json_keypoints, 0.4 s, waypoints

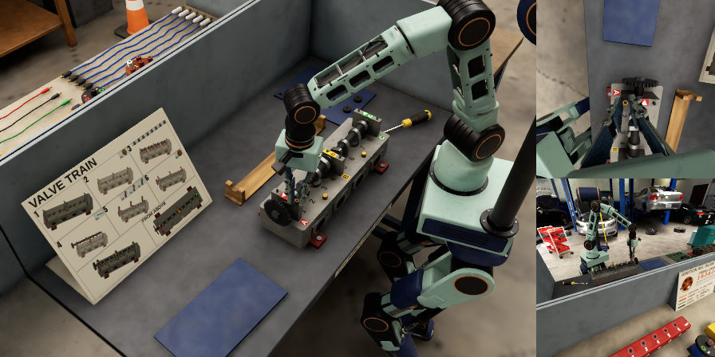R 395 258 170, -1 0 -100, 100 2 -1, 16. Base. Camera 159 1109 1140, 24 -65 -72, -94 -34 0
{"arm": {"points": [395.6, 258.3, 289.7, 376.9, 257.7, 169.8, 412.5, 258.5, 169.6]}, "base": [0.0, 0.0, 0.000]}

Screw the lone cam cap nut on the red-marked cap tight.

{"arm": {"points": [395.6, 257.9, 289.5, 380.8, 246.3, 169.6, 407.7, 269.6, 169.3]}, "base": [-0.1, 0.2, 0.000]}
